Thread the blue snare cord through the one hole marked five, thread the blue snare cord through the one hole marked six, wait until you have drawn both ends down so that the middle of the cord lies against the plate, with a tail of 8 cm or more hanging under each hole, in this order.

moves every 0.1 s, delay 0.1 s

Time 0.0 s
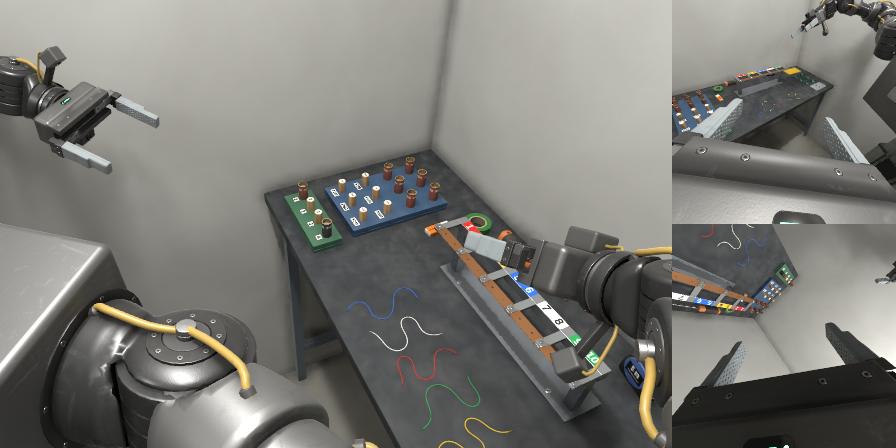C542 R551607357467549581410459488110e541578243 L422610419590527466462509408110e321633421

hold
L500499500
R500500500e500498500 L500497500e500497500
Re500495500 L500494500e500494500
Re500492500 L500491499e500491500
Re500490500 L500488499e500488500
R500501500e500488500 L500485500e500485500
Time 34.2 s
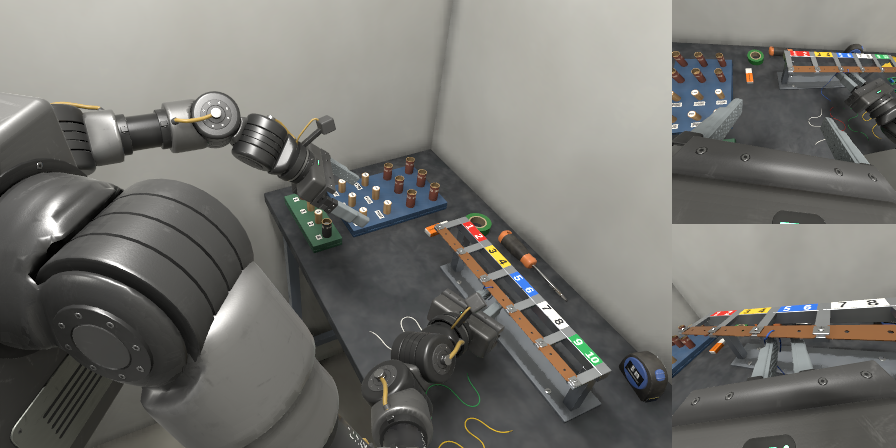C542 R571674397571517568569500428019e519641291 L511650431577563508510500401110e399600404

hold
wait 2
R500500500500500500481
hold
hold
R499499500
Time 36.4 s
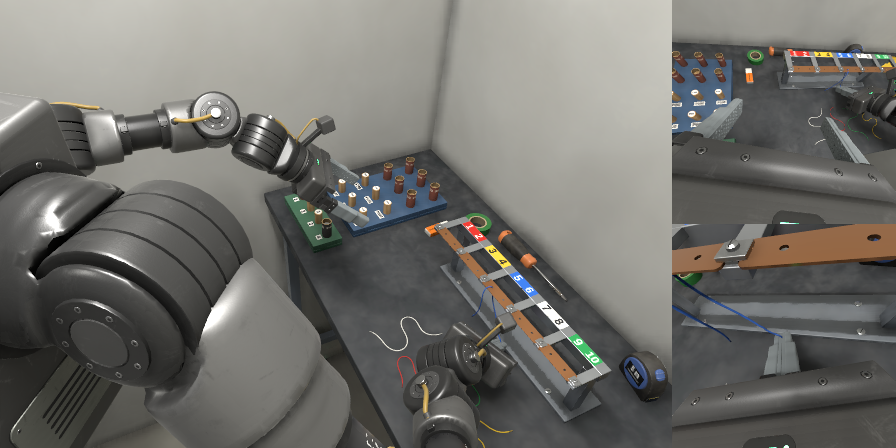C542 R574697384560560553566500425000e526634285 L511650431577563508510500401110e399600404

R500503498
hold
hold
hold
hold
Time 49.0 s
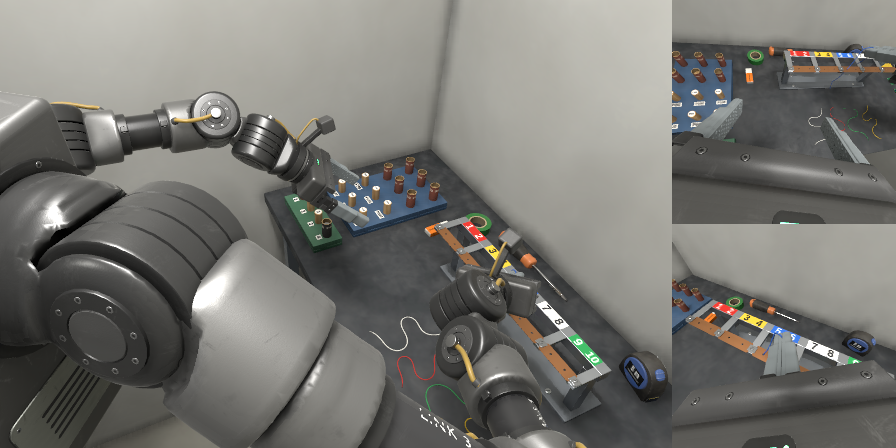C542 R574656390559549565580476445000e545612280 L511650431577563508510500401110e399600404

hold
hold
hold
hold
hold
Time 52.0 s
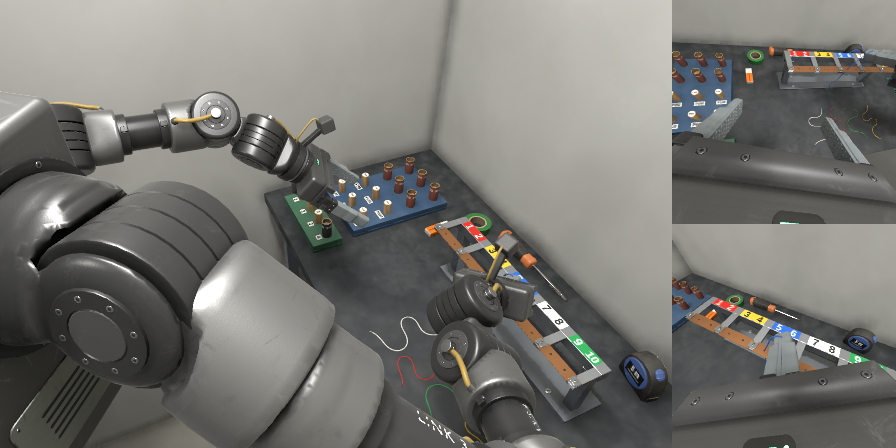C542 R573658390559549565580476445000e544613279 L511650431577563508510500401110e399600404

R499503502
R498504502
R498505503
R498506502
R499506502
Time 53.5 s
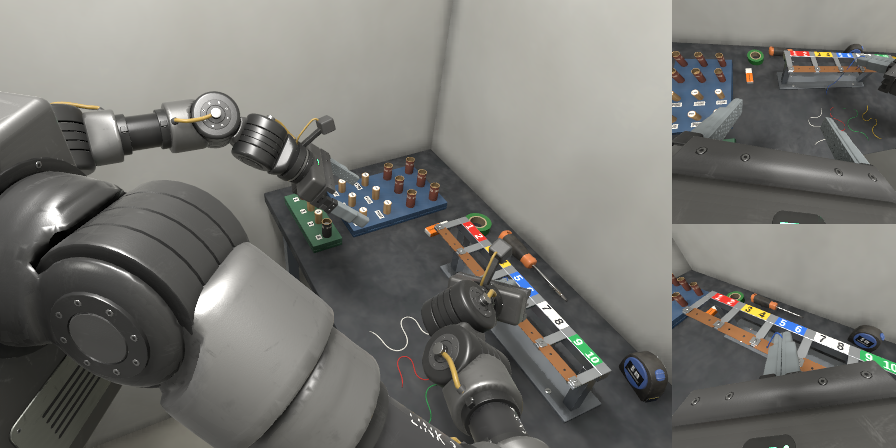C542 R572662391559549565580476445000e542617281 L511650431577563508510500401110e399600404

hold
hold
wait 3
R499501499506501499500
R499503499511503498500
R499505498514503497500
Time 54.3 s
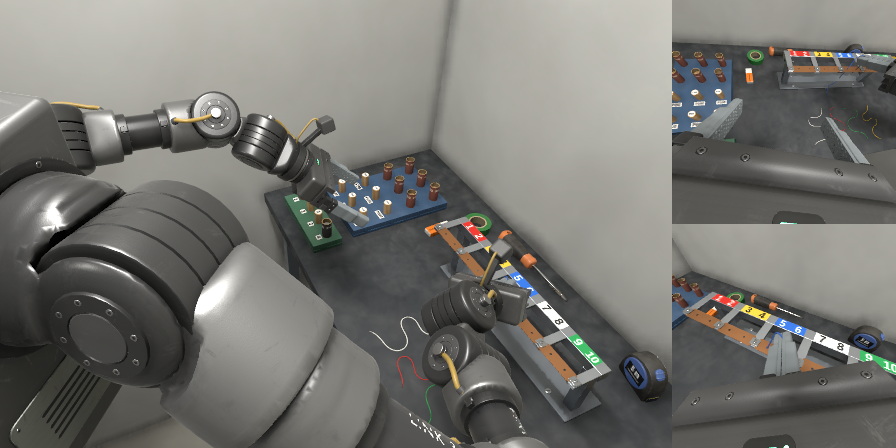C542 R572662391559545567580478444000e539620280 L511650431577563508510500401110e399600404

R499503498515503497500
R499504498515503497500
R499504499513503497519
R500502499509502498500
R500500500
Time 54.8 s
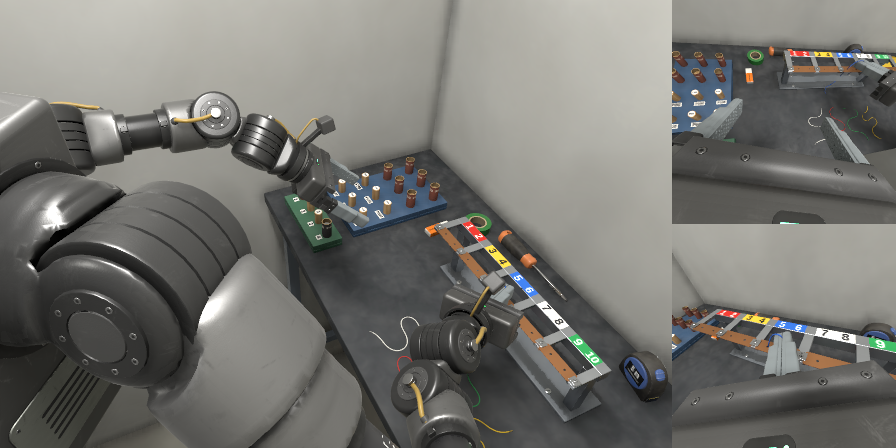C542 R572664390565526572576489436000e529629280 L511650431577563508510500401110e399600404

hold
hold
hold
hold
hold
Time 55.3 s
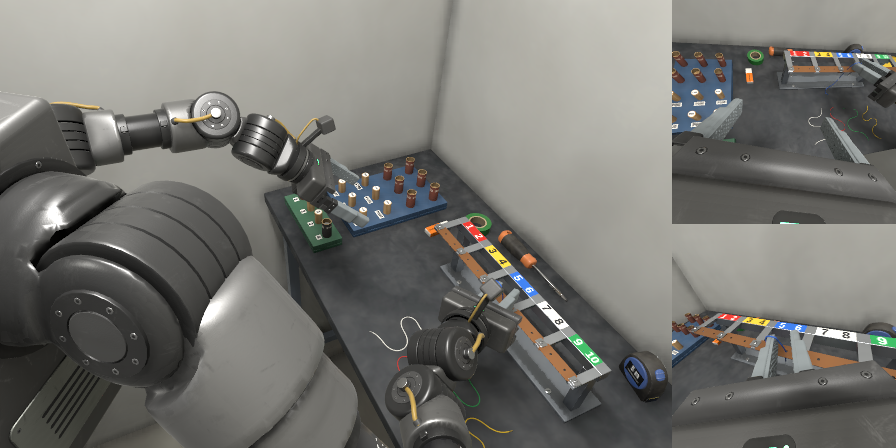C542 R572664390565524572575490435019e529630280 L511650431577563508510500401110e399600404

R497500497
R494500494
R492499492
R492499491
R492499491
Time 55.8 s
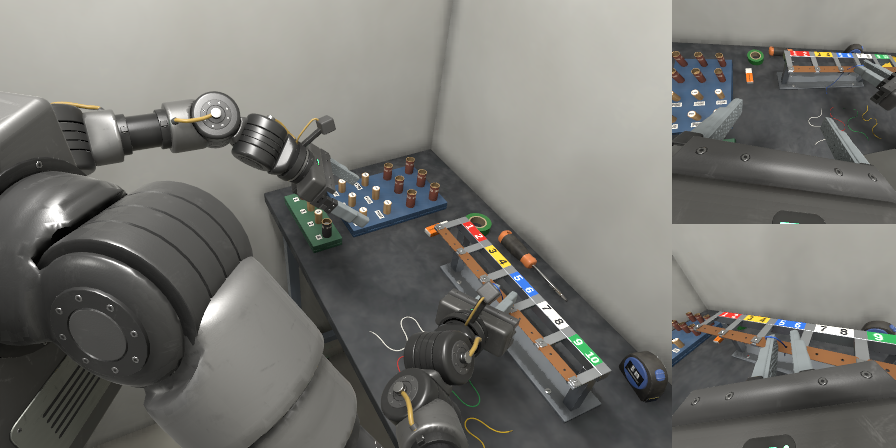C542 R569664388565524572576490435019e528630277 L511650431577563508510500401110e399600404

R491500490500501500508
R491502490501501501500
R491506490502501503500e497500493
R493510492503501505500
R495513494504502507500
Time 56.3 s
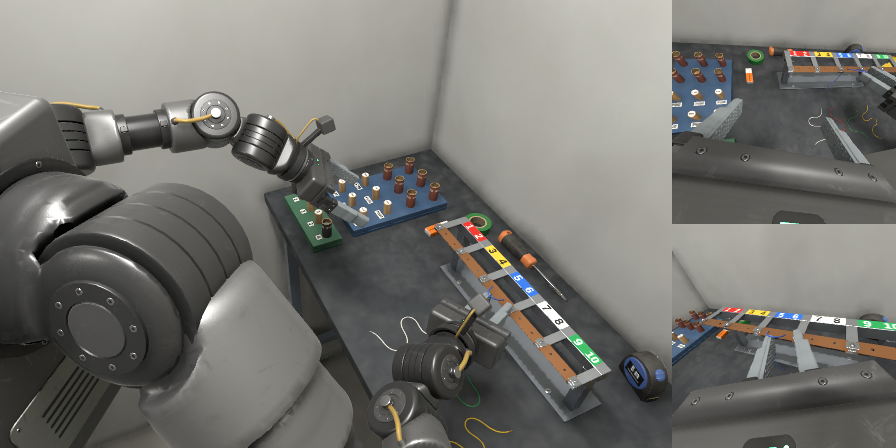C542 R565666383565525572575493434027e526630273 L511650431577563508510500401110e399600404

R498509497
R499504499502501502500
hold
hold
hold
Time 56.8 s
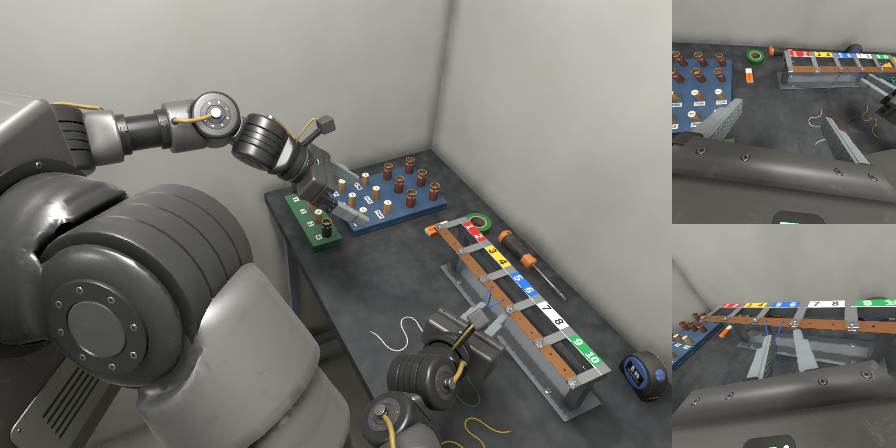C542 R564669382565526571574500433027e524631273 L511650431577563508510500401110e399600404

hold
hold
hold
hold
hold
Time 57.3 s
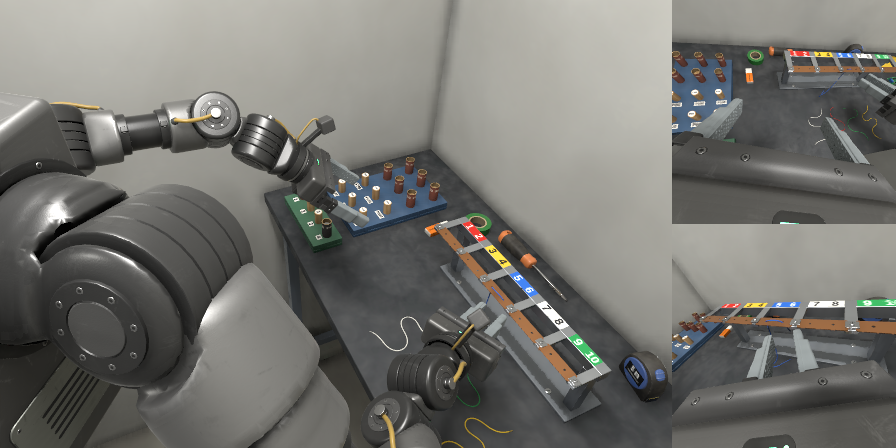C542 R564669382565526571574500433027e524631273 L511650431577563508510500401110e399600404

hold
hold
hold
hold
hold
R502505501502505498496
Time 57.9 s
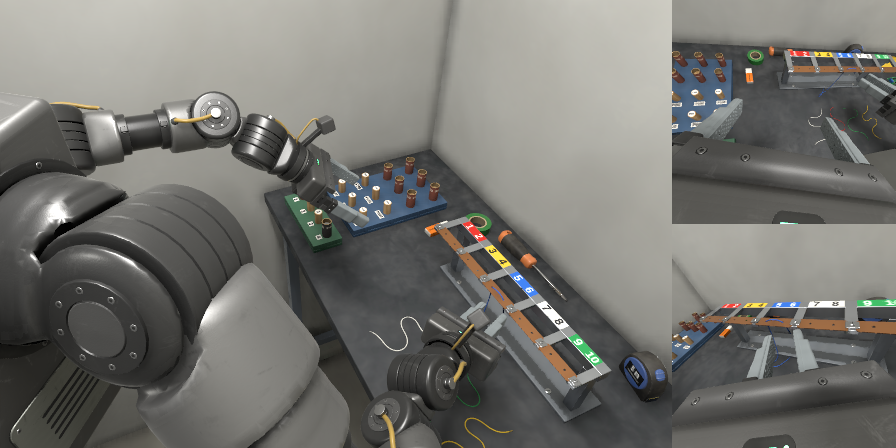C542 R564669382565526571574500433027e524631273 L511650431577563508510500401110e399600404

R505510503503510496500
R506513505504512495500
R506511506504512495500
R507508506503509497500
R508505507502505498500
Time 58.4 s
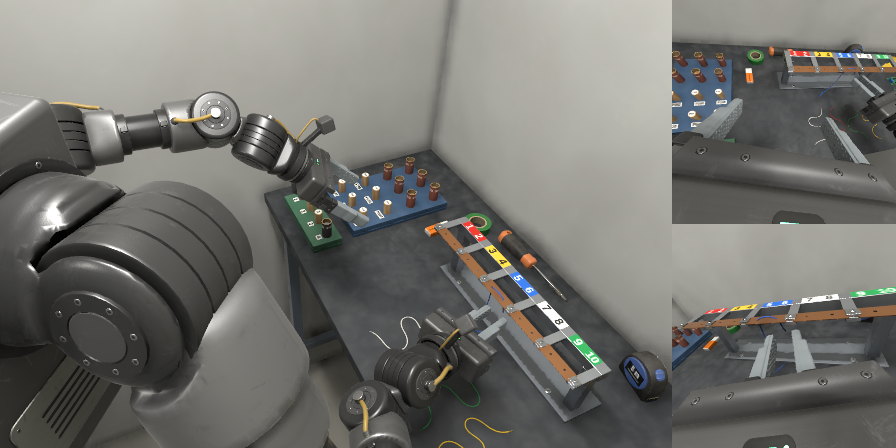C542 R567674385578517560561500421023e512642284 L511650432577563508510500401110e399600404

R510502507
R510501507
R511499508
R510499508
R506499505
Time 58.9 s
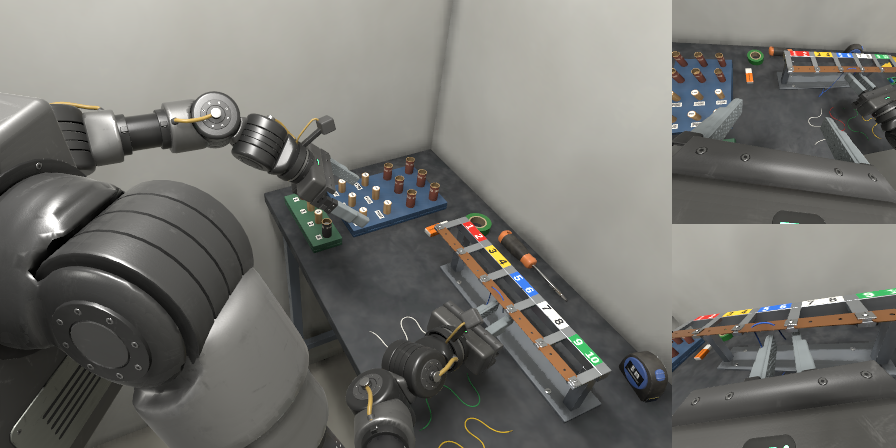C542 R573674388579515559560500420023e513643289 L511650431577563508510500401110e399600404

R503499502
hold
hold
hold
hold
R499499501500500500493
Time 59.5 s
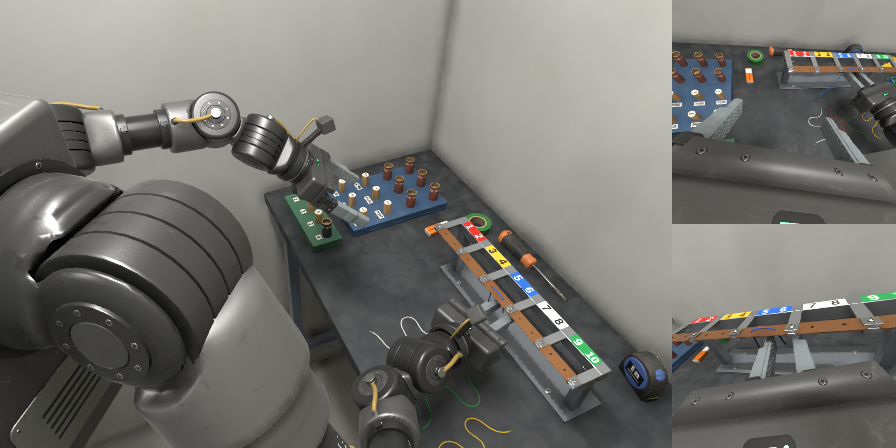C542 R574674389579515559560500420023e514643289 L511650431577563508510500401110e399600404

R499498501500500500477
R499498501
hold
hold
R500501500
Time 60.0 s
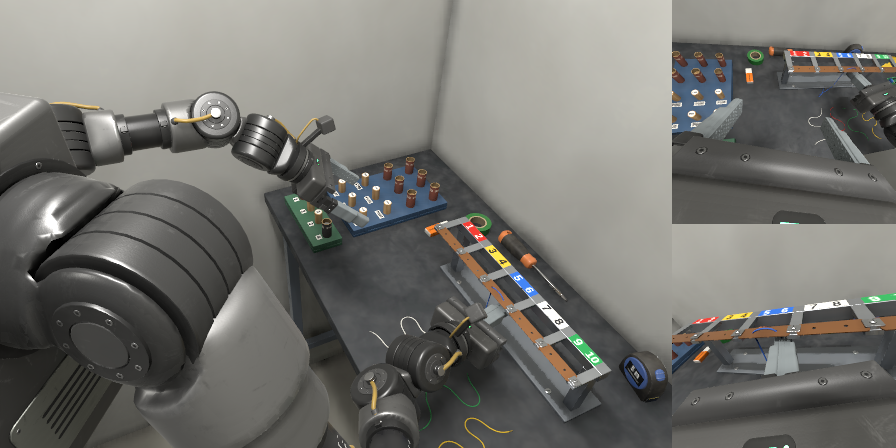C542 R573674389579515559560500420000e514643290 L511650431577563508510500401110e399600404

R500505500
R499510500500500501500
R498515500498500503500
R498518500495501506500
R497521499493501510500
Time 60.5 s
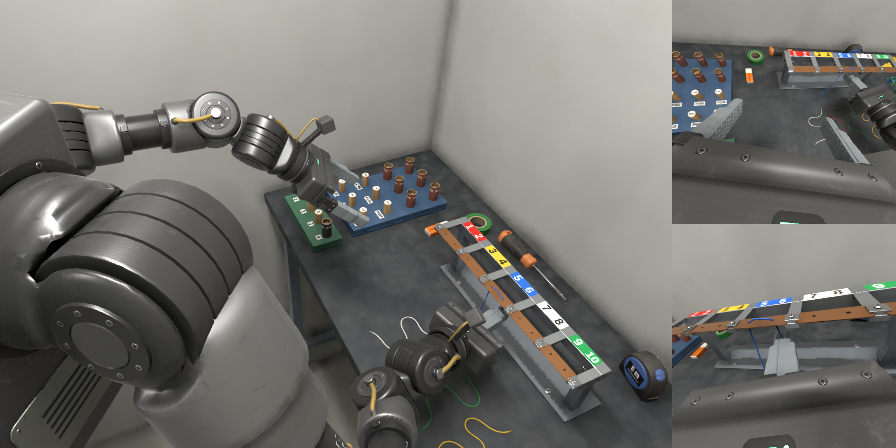C542 R573679389579520558560500420000e513644291 L511650431577563508510500401110e399600404

R496522499491501512500
R496524499490501514500e508496500
R496523499490502514500e509496502
R496522499490502514500e507497502
R496521499491501513500e505498503
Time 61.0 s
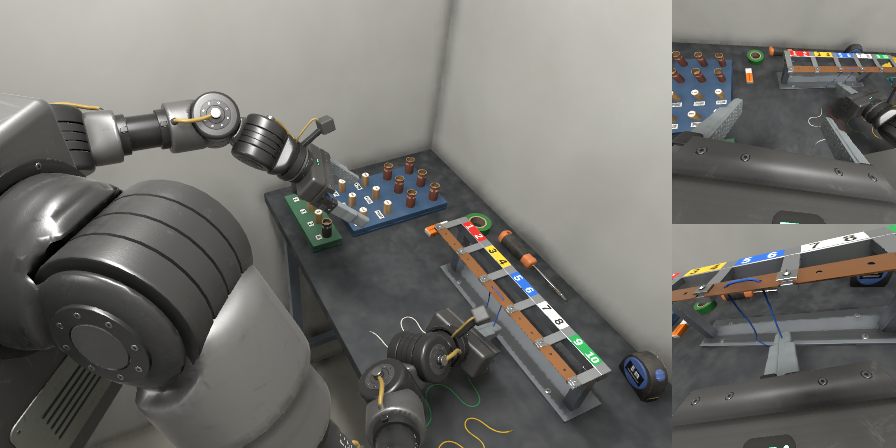C542 R571691389572547551557500418000e515642291 L511650431577563508510500401110e399601404

R497515499493501509500
R498510499495500506500
R499505500
hold
hold
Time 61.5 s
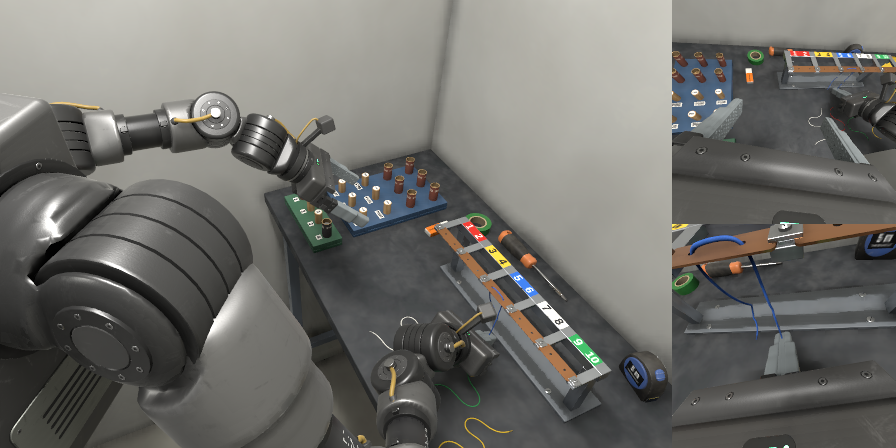C542 R570696389568557547557500418000e516642292 L511650431577563508510500401110e399600404

R499500500
hold
hold
hold
hold
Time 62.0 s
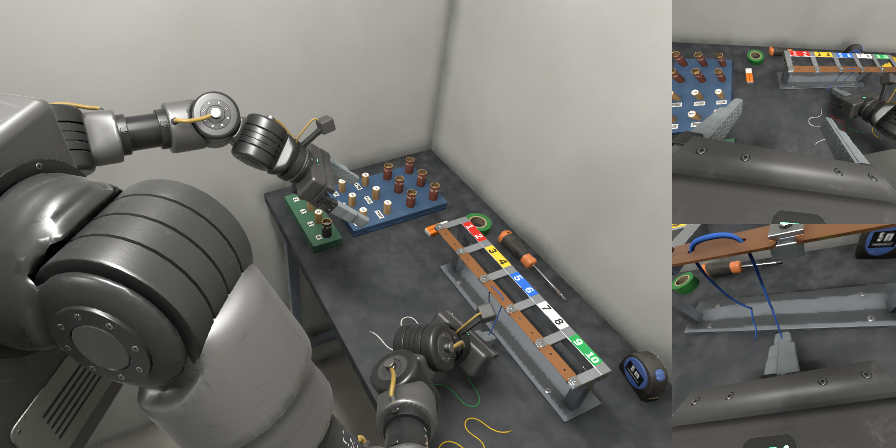C542 R570696389568557547557500418000e516642292 L511650431577563508510500401110e399600404

hold
hold
hold
hold
hold
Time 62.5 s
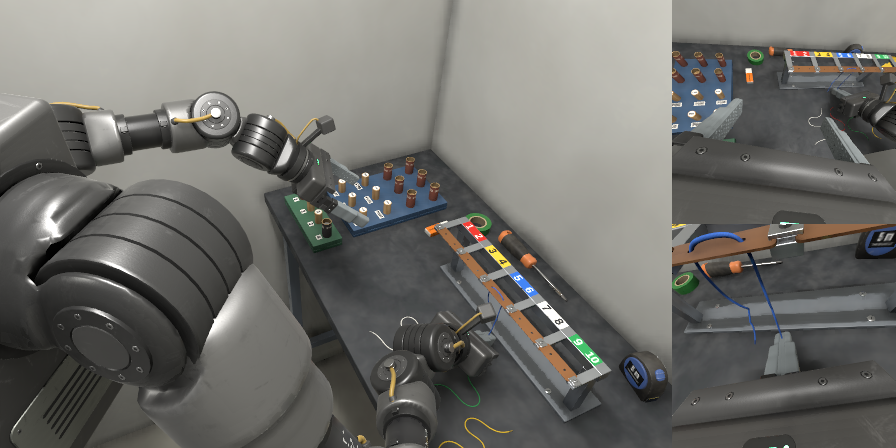C542 R570696389568557547557500418000e516642292 L511650431577563508510500401110e399600404

hold
hold
hold
hold
hold
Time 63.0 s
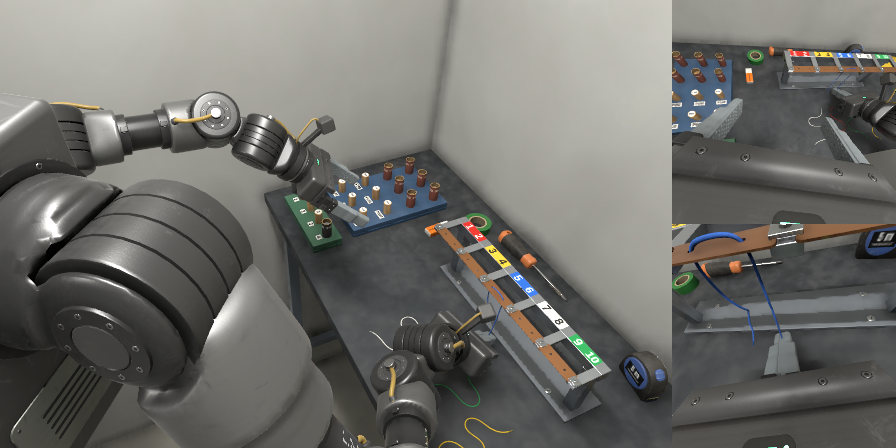C542 R570696389568557547557500418000e516642292 L511650431577563508510500401110e399600404

hold
hold
hold
hold
hold
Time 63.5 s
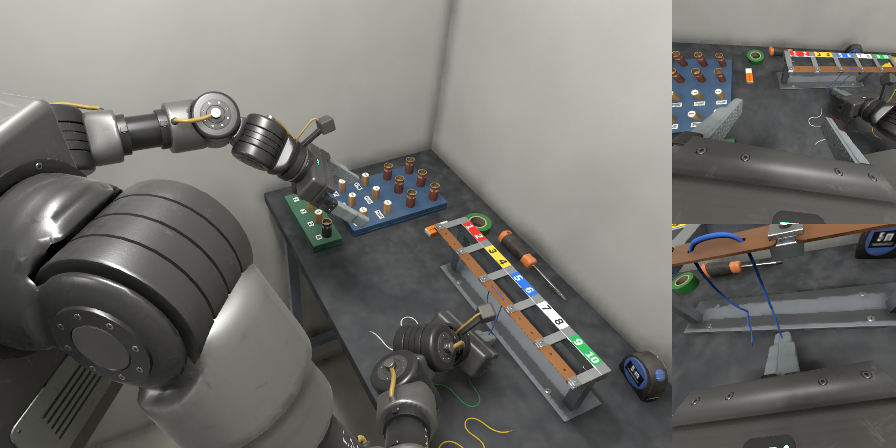C542 R570696389568557547557500418000e516642292 L511650431577563508510500401110e399600404

hold
hold
hold
hold
hold
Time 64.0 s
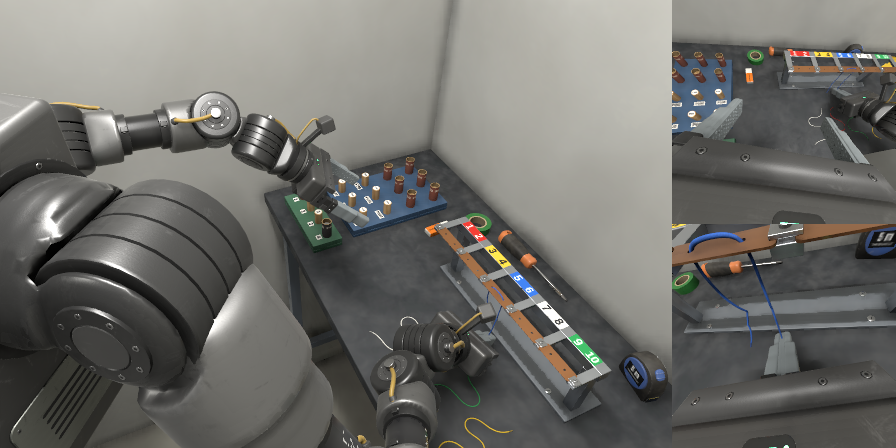C542 R570696389568557547557500418000e516642292 L511650431577563508510500401110e399600404

hold
hold
hold
hold
hold
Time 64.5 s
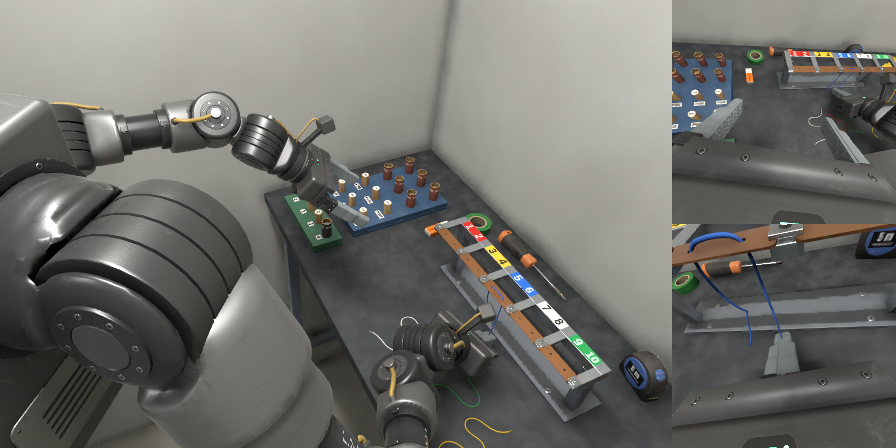C542 R570696389568557547557500418000e516642292 L511650431577563508510500401110e399600404

hold
hold
hold
hold
hold
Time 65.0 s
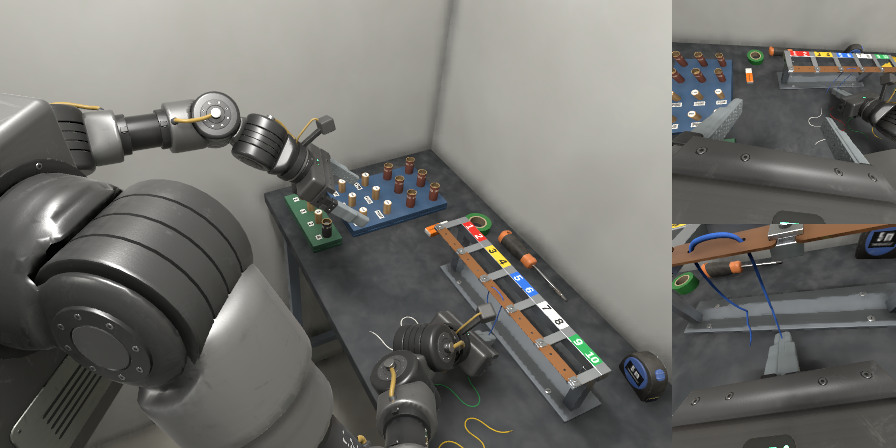C542 R570696389568557547557500418000e516642292 L511650431577563508510500401110e399600404

hold
hold
hold
hold
hold
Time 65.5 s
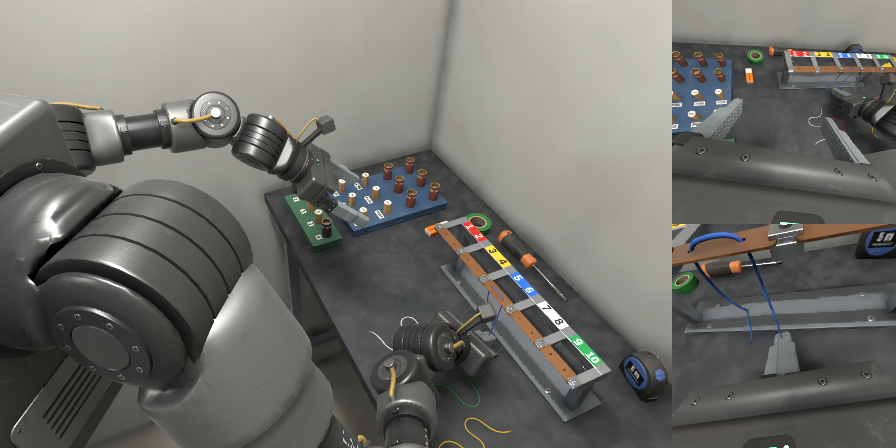C542 R570696389568557547557500418000e516642292 L511650431577563508510500401110e399600404

hold
hold
hold
hold
hold
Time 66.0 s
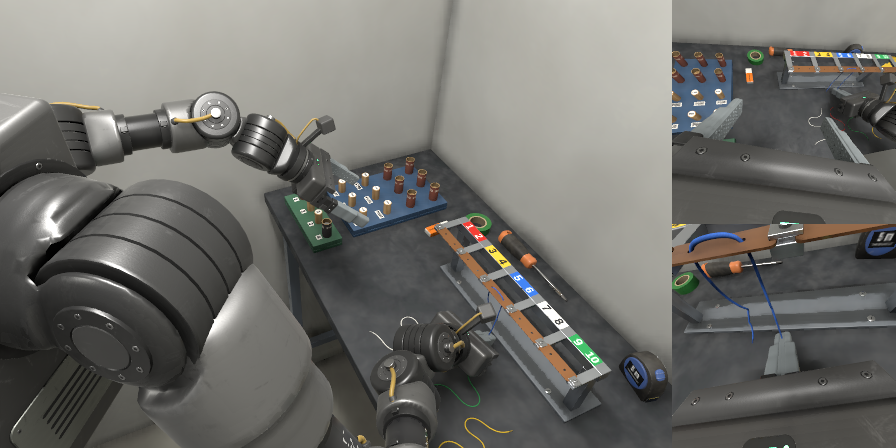C542 R570696389568557547557500418000e516642292 L511650431577563508510500401110e399600404

hold
hold
hold
hold
hold
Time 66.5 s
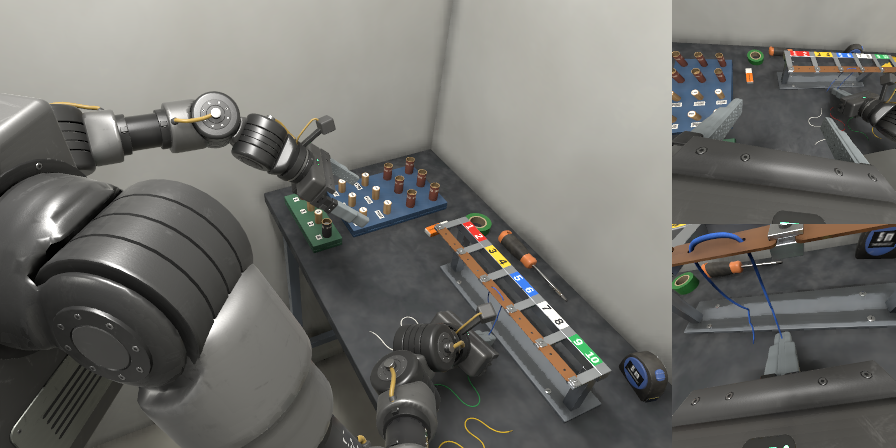C542 R570696389568557547557500418000e516642292 L511650431577563508510500401110e399600404

hold
hold
hold
hold
hold
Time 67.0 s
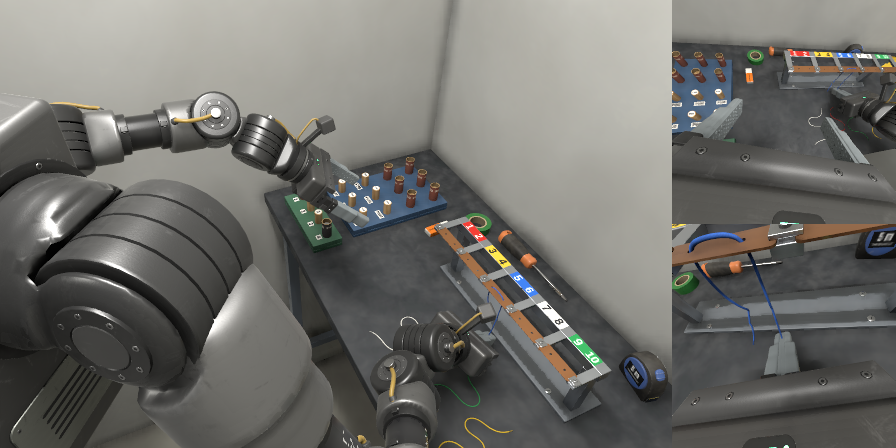C542 R570696389568557547557500418000e516642292 L511650431577563508510500401110e399600404

hold
hold
hold
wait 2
R500500500500500501518
hold
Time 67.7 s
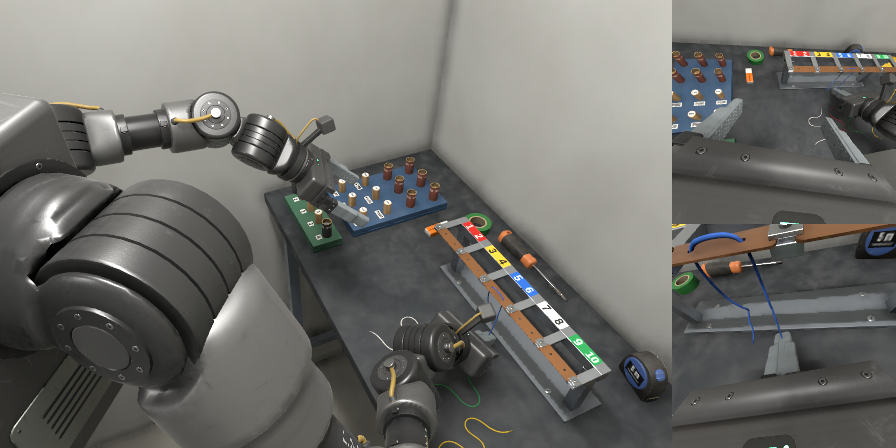C542 R570696389567557547557500418000e516642292 L511650431577563508510500401110e399600404

hold
hold
hold
hold
R499499499
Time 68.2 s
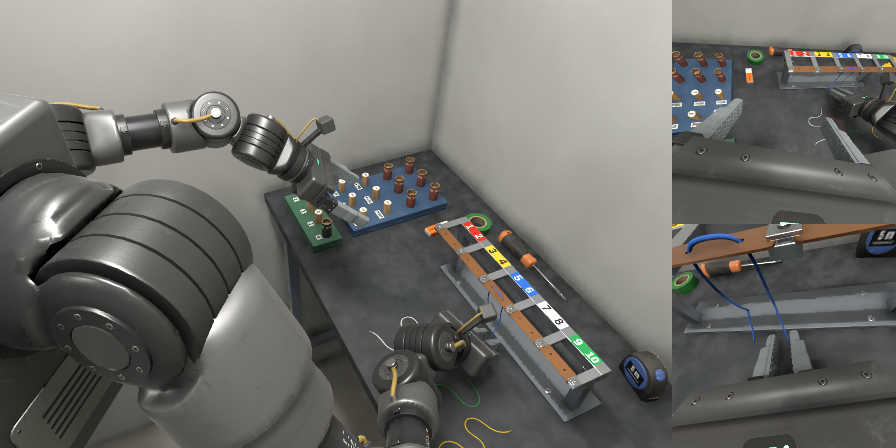C542 R570696389567558547557500418018e516642292 L511650431577563508510500401110e399600404

R495498496
R490496493500500499540
R488494493500500499540
R489492496500500500540
R494490500500501500536
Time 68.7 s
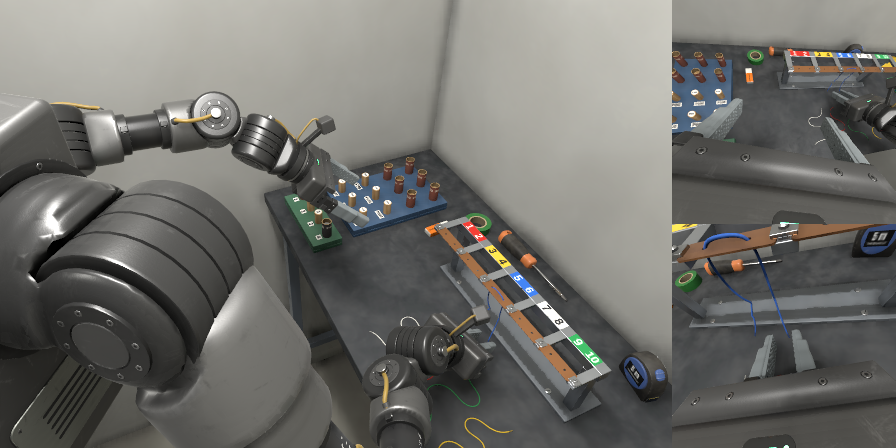C542 R566694386567557547557500418038e515642289 L511650431577563508510500401110e399600404

R498489504
R499488506500500500500
R500487506
R501487506
R502489507
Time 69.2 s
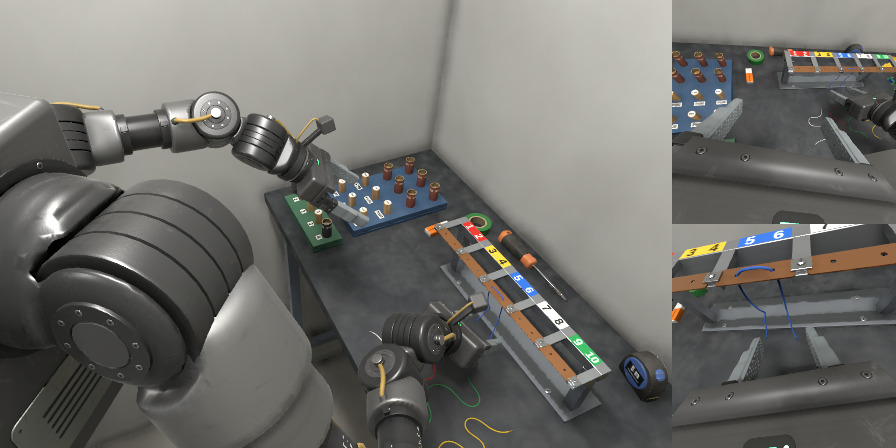C542 R566688389567557546557500418060e516642290 L511650431577563508510500401110e399600404

R505493508
R510496509
R514498510
R514500510
R510500507
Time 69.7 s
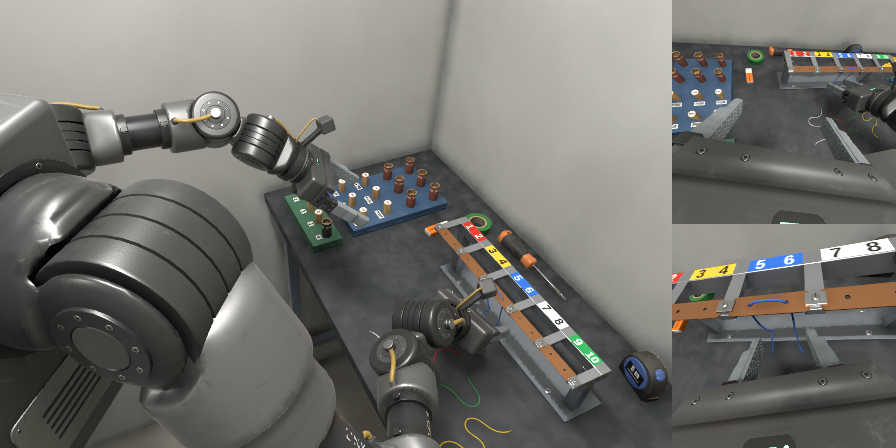C542 R571686393568557546557500418060e518641294 L511650431577563508510500401110e399600404

hold
hold
hold
R500500500
R500500500500500500460
R500500500500500500460
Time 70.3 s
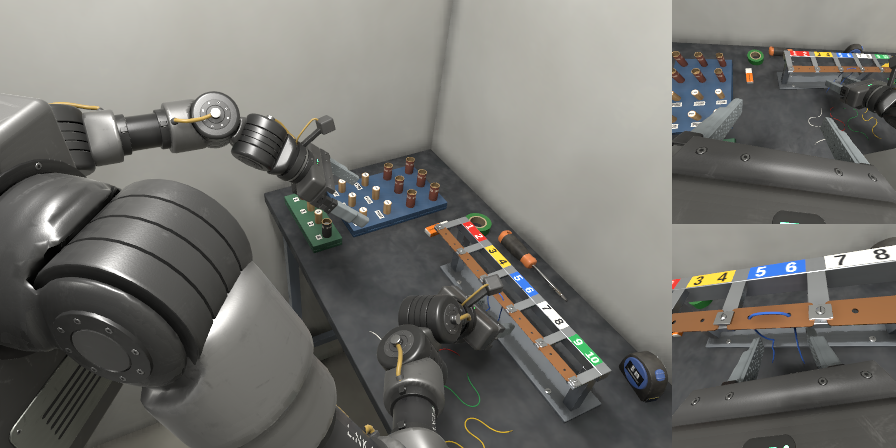C542 R572686394567557546557500418060e519641295 L511650431577563508510500401110e399600404

R500500500500500500460
R500499500500500500460
R500499500500500500460
hold
hold
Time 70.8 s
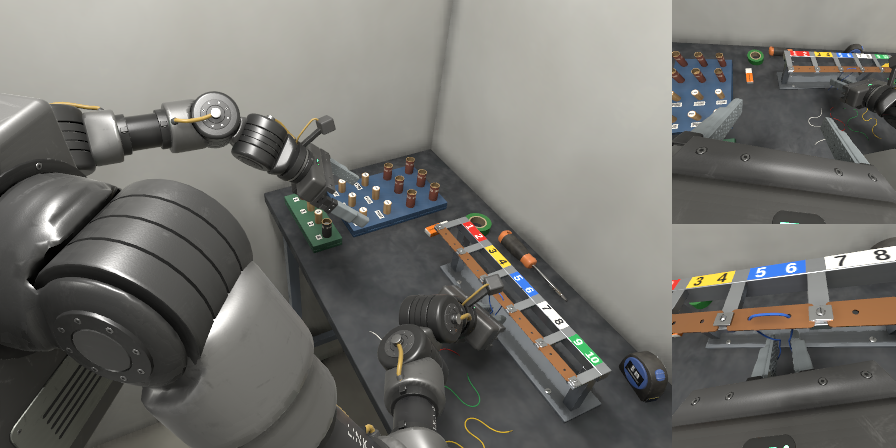C542 R572686394567557546557500418005e519641295 L511650431577563508510500401110e399600404

hold
hold
R499501500
R499503500
R500503500
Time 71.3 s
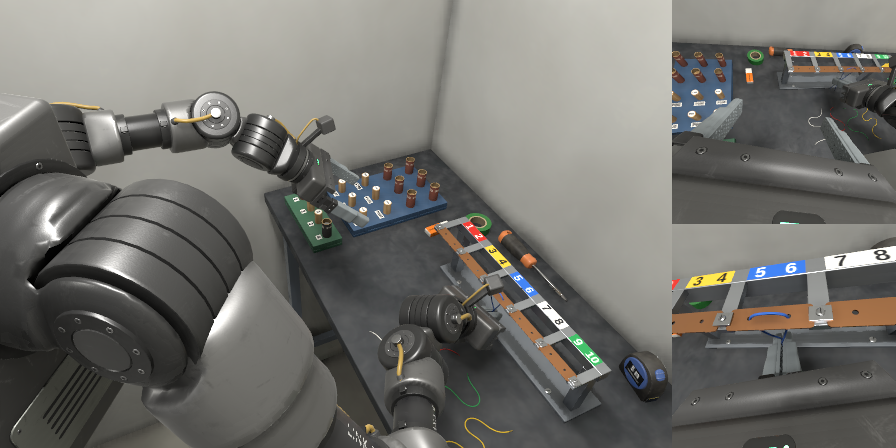C542 R572686394567558546557500418001e518641295 L511650431577563508510500401110e399600404

R500503500
hold
R499503500
R500504500
Re502498500
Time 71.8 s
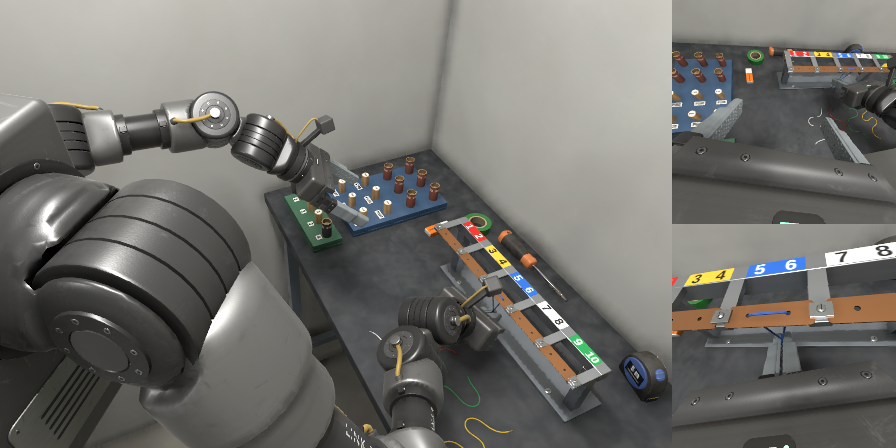C542 R572687394568557547557500418001e518641295 L511650431577563508510500401110e399600404

hold
hold
hold
R500504500
hold
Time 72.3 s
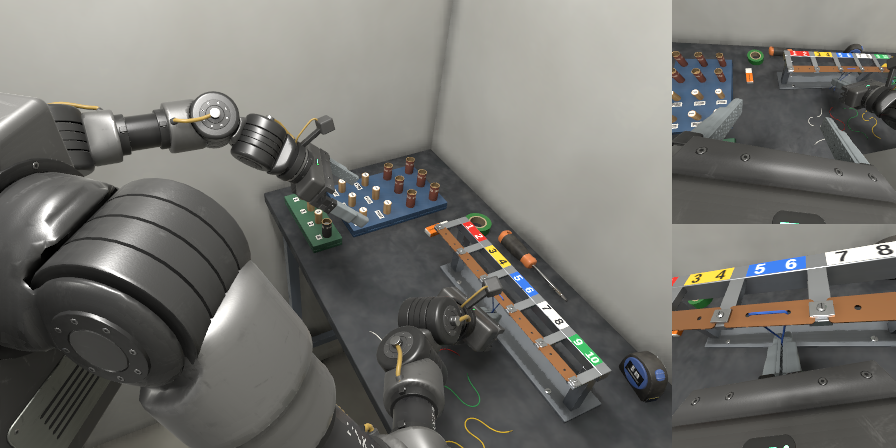C542 R572687394568557547557500418001e519641295 L511650431577563508510500401110e399600404

hold
hold
R500505499500500501540
R500505499500500501540
R500504500499500500540
R501500501499500500540
